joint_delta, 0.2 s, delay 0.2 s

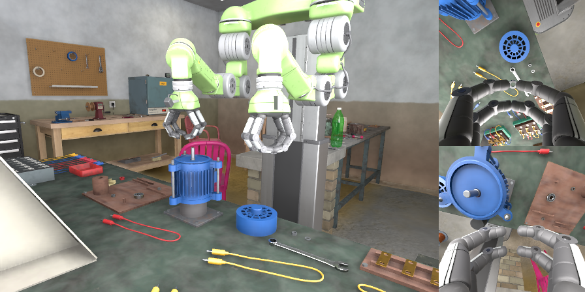R joints -17 -13 91 34 108 161 -163, 474 -84 214, -9 -4 -100, 30 -95 1, 16, tips 18 -16 131, 18 16 131, -18 15 131, -18 -16 131. L joints 3 -19 89 46 56 -148 27, 500 234 215, 5 7 -100, -87 49 -1, 8, tips 18 13 131, 18 -11 131, -18 -6 129, -18 6 130. Torso joints 802. Base. Camera 1076 573 356, -75 -64 -18, -65 76 1

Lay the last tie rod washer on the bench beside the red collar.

R490479478475656315592499t500500500i500499500m500499500r500500500 L626433443600462544470492t500496498i500505497m500503498r500497498 T501 B500500500
